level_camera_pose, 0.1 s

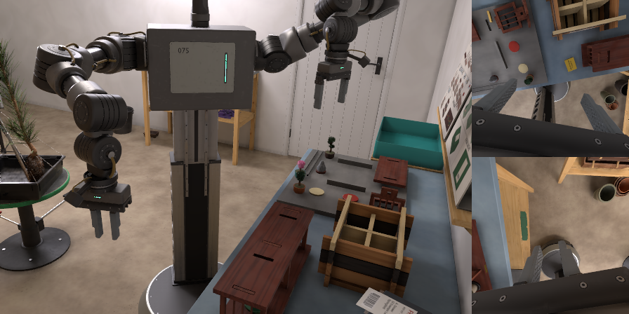R -273 529 746, 0 100 0, -99 0 14, 29. L 299 308 1149, 0 100 0, -75 0 -66, 110. Base. Camera 732, 2 40 92, 100 -4 0
R432632437500600500401500514029 L575577537500600500425500434110 B500500500

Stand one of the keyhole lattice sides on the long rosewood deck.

R432632436 B500500563
